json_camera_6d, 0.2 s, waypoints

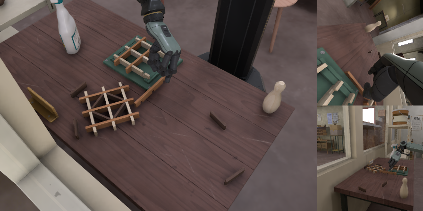R 2 -114 951, -30 83 48, 77 50 -40, 25, tips 23 35 139, 24 94 155, 6 64 128, -14 48 80. Base. Camera 777, -2 -59 -80
{"arm": {"position": [0.002, -0.114, 0.951], "rotation": [0.568, -0.247, 0.785, 0.768, 0.503, -0.397], "gripper": 0.025, "thumb": [0.023, 0.035, 0.139], "index": [0.024, 0.094, 0.155], "middle": [0.006, 0.064, 0.128], "ring": [-0.014, 0.048, 0.080]}, "base": [0.000, 0.000, 0.000]}

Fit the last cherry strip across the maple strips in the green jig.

{"arm": {"position": [0.002, -0.114, 0.951], "rotation": [0.568, -0.247, 0.785, 0.768, 0.503, -0.397], "gripper": 0.109, "thumb": [0.020, -0.010, 0.148], "index": [0.031, 0.119, 0.151], "middle": [0.008, 0.115, 0.151], "ring": [-0.013, 0.048, 0.080]}, "base": [0.000, 0.000, 0.000]}
